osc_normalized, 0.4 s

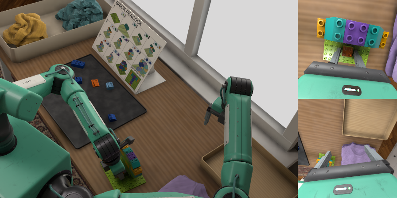R 623 -417 279, -1 0 -100, 0 -100 0, 110. L 385 -152 28, 24 -11 -97, -42 -91 0, 43. Camera -204 -578 1225, 60 34 -73, 58 -81 10

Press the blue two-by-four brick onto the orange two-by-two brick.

[0.000, 0.000, 0.000, 0.000, 0.000, 0.000, -1.00, 0.049, 0.194, 0.253, 0.000, 0.029, -0.069, 0.21]
